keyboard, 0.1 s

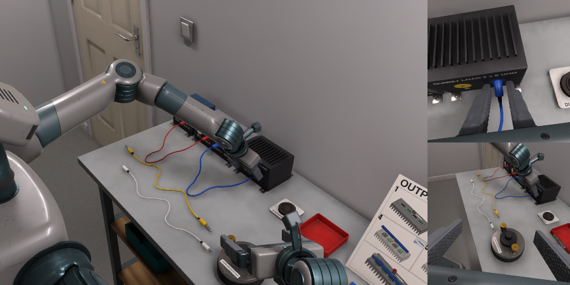R 113 683 613, -26 53 80, 96 10 24, 128. L 171 913 1107, 41 85 34, 65 0 -76, 27. Base. Camera 974, 2 58 81, 100 -3 0

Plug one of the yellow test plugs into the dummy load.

L> a4 r7 s3
